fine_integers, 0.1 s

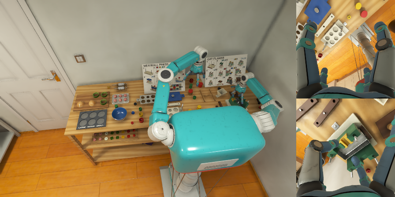R 478 -487 142, 0 2 -100, 0 -100 -2, 40, tips 0 -27 123, 96 0 109, 0 27 123, -95 0 110. L 468 -56 418, 0 0 -100, 0 -100 0, 126, tips 0 73 123, 73 0 123, 0 -73 123, -73 0 123. Base. Camera -356 347 1211, 65 -5 -76, -11 -99 -4
47836,-48737,14170,-31209,8,-4,4043,0,-2687,12318,9584,0,10861,0,2696,12334,-9509,0,10963,46811,-5590,41763,-31405,-8,20,12610,0,7270,12313,7280,0,12308,0,-7277,12310,-7280,0,12308,0,0,0

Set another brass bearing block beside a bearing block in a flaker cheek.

47771,-48749,14280,-31206,2,1,4015,0,-2729,12345,9591,0,10852,0,2768,12321,-9660,0,10871,46827,-5593,41758,-31407,-8,18,12610,0,7274,12311,7282,0,12307,0,-7281,12308,-7281,0,12308,6,-3,3
